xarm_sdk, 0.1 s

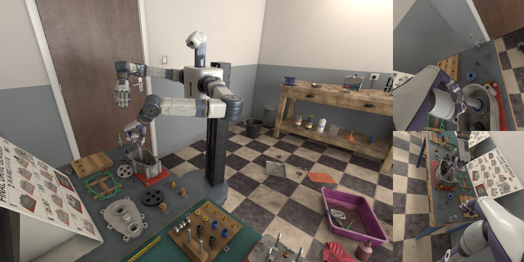R 540 33 1072, 0 0 -100, 27 96 0, 96, tips 15 -12 123, 21 106 124, 4 106 125, -13 107 122, -28 104 102. L 542 370 974, 1 0 -100, -70 72 -1, 5, tips 15 -32 124, 16 -59 126, 7 -45 63, -10 -42 56, -22 -42 51. Base. Camera 621 1167 1379, -39 -82 -41, -91 42 1
right.set_servo_cartesian([539.7, 33.3, 1072.5, 180.0, -0.1, 164.3])
right.set_gripper_position(850)
right.move_thumb(15.0, -12.1, 123.1)
right.move_index(21.1, 105.7, 124.2)
right.move_middle(4.0, 106.4, 125.3)
right.move_ring(-12.5, 106.7, 121.6)
right.move_little(-28.1, 104.4, 102.2)
left.set_servo_cartesian([542.3, 369.6, 973.6, -179.5, 0.4, -135.7])
left.set_gripper_position(41)
left.move_thumb(15.1, -32.1, 124.2)
left.move_index(16.1, -58.9, 125.7)
left.move_middle(6.7, -44.6, 62.9)
left.move_ring(-10.0, -42.0, 56.2)
left.move_little(-21.8, -41.7, 51.1)
base.move(0.0, 0.0, 0.0)

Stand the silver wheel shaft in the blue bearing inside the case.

right.set_servo_cartesian([539.3, 33.2, 1072.7, 180.0, -0.1, 164.3])
right.move_thumb(14.9, -12.0, 123.1)
right.move_index(21.1, 105.6, 124.3)
right.move_ring(-12.6, 106.7, 121.6)
right.move_little(-28.2, 104.3, 102.2)
left.set_servo_cartesian([543.4, 367.9, 972.6, -178.5, 0.6, -135.7])
left.set_gripper_position(0)
left.move_thumb(16.1, -43.5, 120.7)
left.move_index(17.3, -48.1, 121.8)
left.move_middle(6.7, -44.6, 62.8)
left.move_ring(-10.1, -42.2, 56.1)
left.move_little(-21.3, -41.3, 51.4)
base.move(-0.1, 0.1, 0.0)
